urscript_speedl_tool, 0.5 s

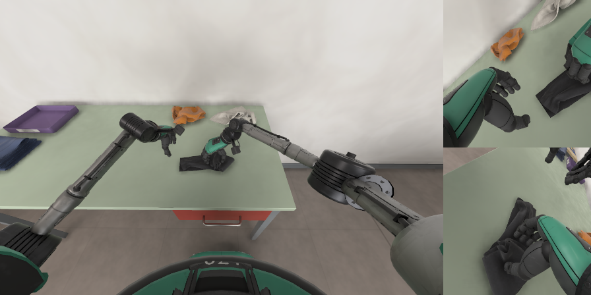R -31 557 413, 4 100 -1, -100 4 0, 52, tips 15 13 124, 21 81 125, 4 79 125, -13 78 122, -28 80 110. L -207 450 400, 0 100 -1, 0 -1 -100, 52, tips 15 -13 124, 21 -80 125, 4 -81 125, -13 -81 121, -28 -83 110. Base. Head 0 46. Camera 1388, 0 75 66, 100 0 0

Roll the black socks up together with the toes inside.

speedl(in_tool([-0.001, 0.013, -0.003, -0.08, 0.00, 0.00]), a=5) # right
rq_move(115) # right
set_thumb([0.001, 0.004, 0.000]) # right
set_index([0.000, -0.003, 0.001]) # right
set_middle([0.000, 0.000, 0.000]) # right
set_ring([0.001, 0.003, -0.001]) # right
set_little([0.000, 0.002, -0.001]) # right
speedl(in_tool([0.000, 0.000, 0.000, 0.00, 0.00, 0.00]), a=5) # left
rq_move(116) # left
set_thumb([0.000, 0.000, 0.000]) # left
set_index([0.000, 0.000, 0.000]) # left
set_middle([0.000, 0.000, 0.000]) # left
set_ring([0.000, 0.000, 0.000]) # left
set_little([0.000, 0.000, 0.000]) # left
set_base([0.000, 0.000, 0.000])
set_head([0.00, 0.00])
